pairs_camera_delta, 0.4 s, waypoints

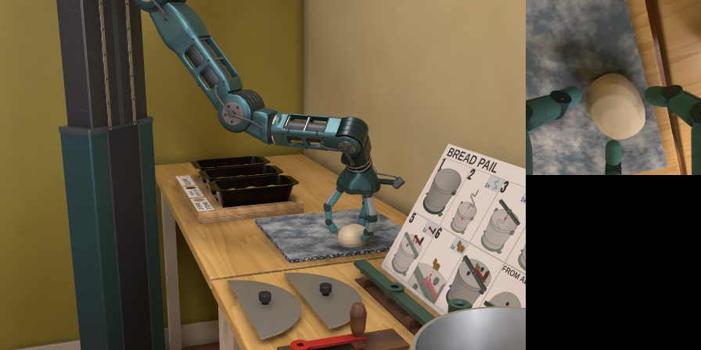R 211 125 1451, -7 96 26, -55 18 -82, 73, tips 0 -45 152, 39 22 153, -39 22 153. Base. Camera 529, -1 -97 -24

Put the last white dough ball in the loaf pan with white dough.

position x=+0 y=+4 z=+1 rotation rx=+0.0 ry=+0.0 rz=-0.1 grip=-8 thumb thumb_x=+0 thumb_y=+6 thumb_z=+0 index index_x=-5 index_y=-3 index_z=+0 middle middle_x=+5 middle_y=-2 middle_z=+0 | base forward=+0 left=+0 turn_left=+0.0
